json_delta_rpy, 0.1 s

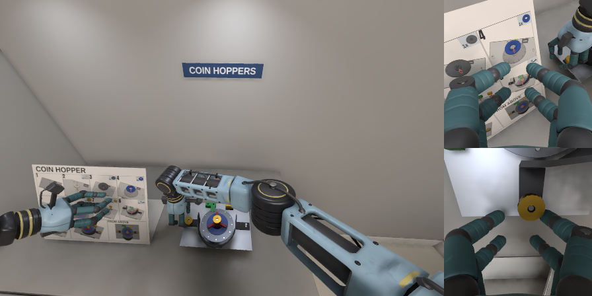R 462 115 65, -1 0 -100, -99 16 1, 41, tips 19 -23 131, 19 33 132, -19 23 131, -19 -24 131. L 440 330 229, 63 -53 -57, -64 -76 0, 18, tips 18 17 130, 19 -17 131, -19 -17 131, -19 17 131. Base. Camera 136 -9 664, 77 -8 -63, -11 -99 0

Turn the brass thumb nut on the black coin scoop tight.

{"right": {"position": {"x": -12.4, "y": -3.0, "z": 0.2}, "grip": 0.28, "index": {"index_x": 0.0, "index_y": -1.7, "index_z": -1.0}}, "left": {"position": {"x": 0.4, "y": 0.8, "z": -0.5}, "rotation": {"roll": -0.1, "pitch": 0.0, "yaw": 0.0}, "grip": 0.17}}
